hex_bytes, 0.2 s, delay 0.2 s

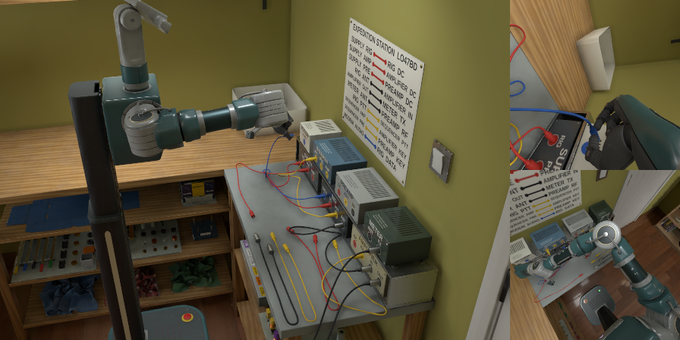R 121 865 1716, 62 77 18, -23 -4 97, 2, tips 18 35 106, 18 57 108, 7 46 62, -10 44 55, -22 42 50. Base. Camera 1031, -1 51 86, 100 1 0

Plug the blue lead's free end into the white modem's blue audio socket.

8188018DB7EC7EB7D4FF3800800800800800800800800800800800800800800800800800800
